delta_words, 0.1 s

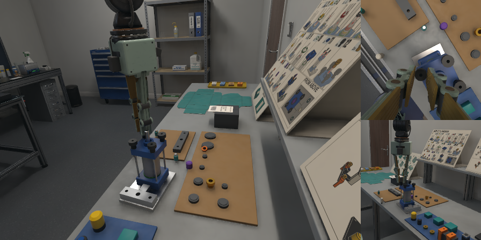R -125 262 546, 0 100 0, 55 0 -83, 24. Camera 1248, -2 42 91, 100 5 0

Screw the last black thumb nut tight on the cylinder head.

R near 1 tipaway 0 close 9
